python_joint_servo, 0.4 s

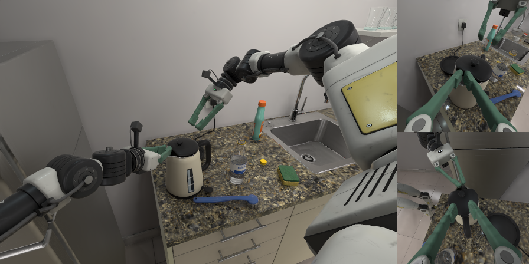R joints -43 133 26 55 2 81 72, 651 -462 276, 4 73 -68, 100 -6 0, 29. L joints 98 -10 -88 59 -20 -9 -101, 658 -328 214, 39 -82 -42, -91 -42 -1, 4. Torso joints 520. Camera 150 -56 636, 66 -54 -52, -64 -77 0
right.servo_j([-0.753, 2.325, 0.456, 0.956, 0.040, 1.410, 1.251])
right.gripper.move(0.029)
left.servo_j([1.702, -0.175, -1.543, 1.038, -0.356, -0.162, -1.759])
left.gripper.move(0.004)
torso.move(0.520)

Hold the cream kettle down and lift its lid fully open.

right.servo_j([-0.568, 2.505, 0.229, 1.176, -0.045, 1.170, 1.252])
right.gripper.move(0.047)
left.servo_j([1.690, -0.194, -1.554, 0.990, -0.371, -0.139, -1.761])
left.gripper.move(0.007)
torso.move(0.519)
